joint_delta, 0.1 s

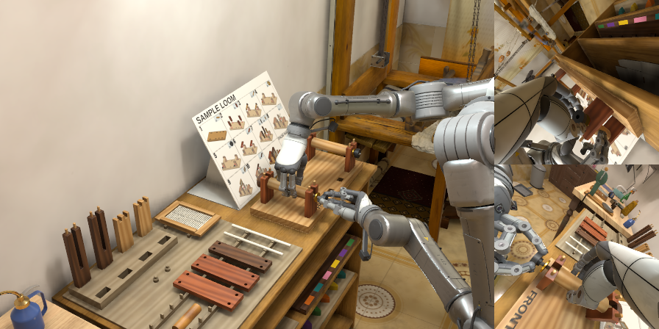R joints 67 -1 -58 69 78 -74 -41, 553 238 846, 3 -9 -100, -39 91 -9, 26, tips 15 27 134, 25 69 136, 6 69 135, -11 46 60. L joints -28 7 -28 126 -23 -18 -84, 467 199 841, 92 38 1, -37 89 25, 20, tips 16 -33 134, 26 -70 135, 7 -68 135, -11 -47 60. Torso joints 707. Base. Camera -424 1069 1678, 71 -49 -51, -58 -82 -2

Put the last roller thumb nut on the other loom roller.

R500500500500500500500485t500522494i499489497m500490496r500499500 L512504505496505495504485t500479493i498511497m500509496r500501500 B500500500
